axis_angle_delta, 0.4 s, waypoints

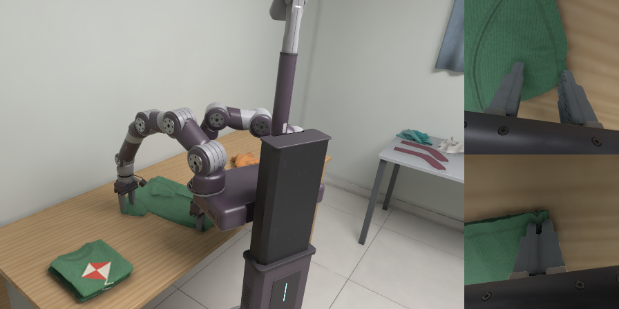R 230 117 14, 0 0 -100, -46 89 0, 4. L 496 348 32, 0 0 -100, -46 89 0, 42. Base. Camera -890 702 920, 77 -49 -41, -51 -86 7

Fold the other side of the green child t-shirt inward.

right position: 0.0 -0.1 -0.2; rotation: -0.79 0.33 -0.51 0.1; gripper: 0.1
left position: -0.3 -0.2 -2.0; rotation: 1.00 -0.02 0.00 0.4; gripper: 4.5
base: 0.0 0.0 0.0
